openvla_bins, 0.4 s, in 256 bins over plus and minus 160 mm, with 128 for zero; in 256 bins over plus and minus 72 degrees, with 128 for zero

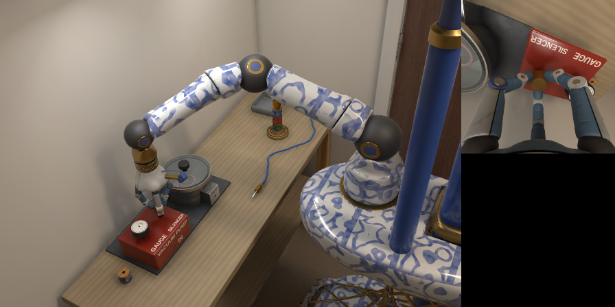R -203 145 1324, 8 76 64, -64 53 -55, 21, tips 0 -18 146, 17 10 146, -15 9 146. Base. Camera 1066, -9 -76 -64

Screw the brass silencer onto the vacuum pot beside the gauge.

128 128 128 135 193 182 11 128 128 128 128 128 128 128 128 128 128 128 128
